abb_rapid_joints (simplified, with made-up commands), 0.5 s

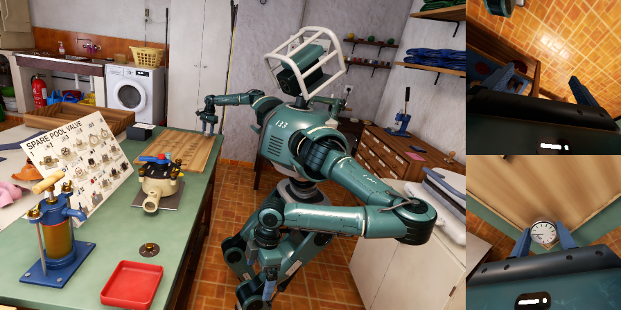R joints 80 106 -96 68 -82 77 -76, 203 -732 868, 0 0 -100, 60 -80 0, 49. L joints 102 100 -117 129 -101 80 -149, 281 403 853, 0 0 -100, 0 100 0, 110. Torso joints 358. Base. Camera 571 916 1437, -29 -88 -38, -96 27 12
T_ROB_R: MoveAbsJ [80.3,105.6,-96.0,68.0,-81.7,76.7,-75.5], v10, fine, tool0;
T_ROB_R: g_MoveTo 49.0;
T_ROB_L: MoveAbsJ [102.3,99.8,-116.8,129.3,-101.0,80.1,-149.0], v10, fine, tool0;
T_ROB_L: g_MoveTo 110.0;
Set_torso [358.1];
Set_base [0.0,0.0,0.0];

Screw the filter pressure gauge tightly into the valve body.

T_ROB_R: MoveAbsJ [80.2,106.1,-94.2,68.5,-82.4,78.2,-75.3], v20, fine, tool0;
T_ROB_R: g_MoveTo 37.0;
Set_base [0.0,-0.2,0.0];
